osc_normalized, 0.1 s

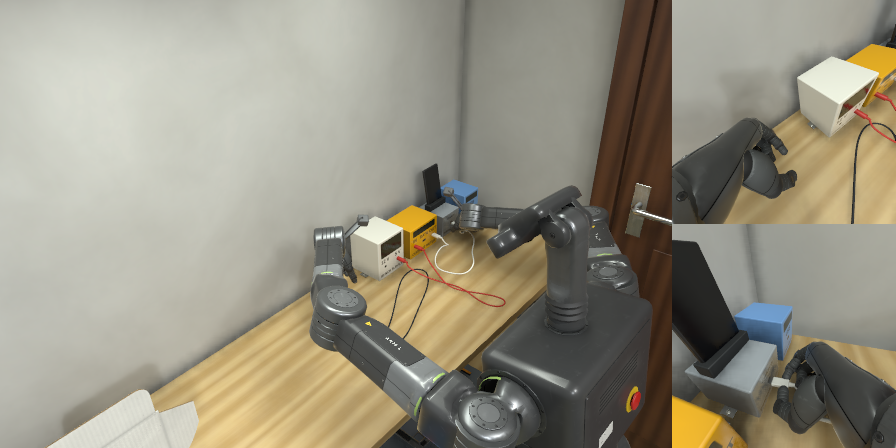R 645 -558 29, 61 -5 -79, 0 -100 7, 2, tips 17 35 106, 19 57 108, 6 45 63, -10 43 56, -22 42 51. L 658 -95 93, -21 -33 -92, -95 27 12, 14, tips 15 -27 124, 15 -68 125, 6 -43 74, -10 -40 66, -21 -39 60. Base. Camera -257 757 1012, 64 -57 -52, -70 -71 -7

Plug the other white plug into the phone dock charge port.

[0.003, 0.002, 0.002, 0.086, 0.009, -0.013, 1.00, 0.000, 0.000, 0.000, 0.000, 0.006, 0.005, 0.000, 0.000, 0.000, 0.000, 0.000, 0.000, 0.000, 0.000, 0.000, -0.002, -0.002, 0.001, 0.000, 0.000, 0.000, 0.70, 0.000, 0.000, 0.000, 0.000, 0.000, 0.000, 0.000, 0.000, 0.000, 0.000, 0.000, 0.000, 0.000, 0.000, 0.000, 0.000, 0.000, 0.000]
